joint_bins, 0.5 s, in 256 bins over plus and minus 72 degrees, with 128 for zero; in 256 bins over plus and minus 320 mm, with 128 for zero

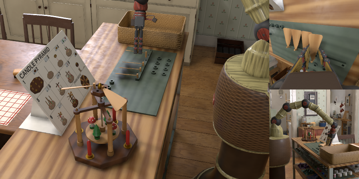R joints 30 41 28 63 20 64 -51, 630 -249 76, -5 39 -92, 15 -91 -40, 31. Torso joints 310. Base. Camera 308 1301 907, 17 -80 -57, -97 -22 2

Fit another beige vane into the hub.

125 121 126 131 125 135 124 1 128 128 128 128
